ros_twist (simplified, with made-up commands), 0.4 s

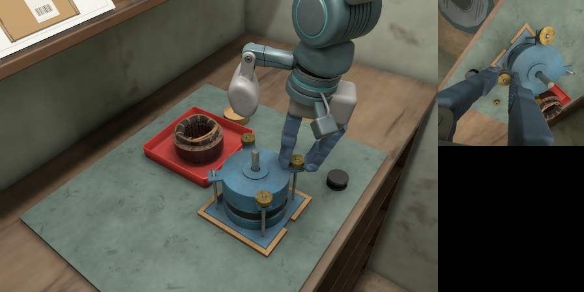R 448 -265 120, 15 0 -99, 99 7 15, 23. Camera 412 180 545, 25 -70 -66, -96 -28 -6

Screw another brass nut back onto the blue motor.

twist: {linear: {x: -0.001, y: -0.001, z: 0.000}, angular: {x: 0.00, y: 0.01, z: 0.02}}
gripper: {position: 0.038}
